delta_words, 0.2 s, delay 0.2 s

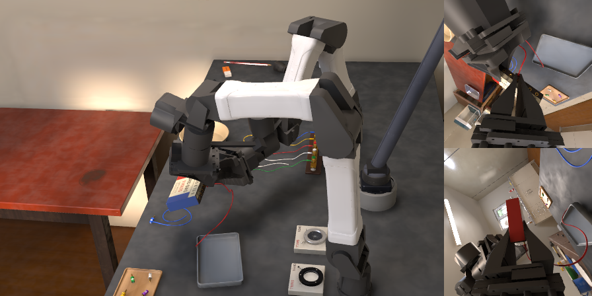R -117 811 1149, -78 13 -61, 29 94 -17, 21. L -81 787 1101, -20 92 33, 1 34 -94, 5. Camera 1764, -4 54 84, 100 7 0

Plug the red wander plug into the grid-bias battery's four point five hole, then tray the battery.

R left 1 away 1 tipaway 0 close 10 L left 3 down 1 away 1 tipaway 0 close 5
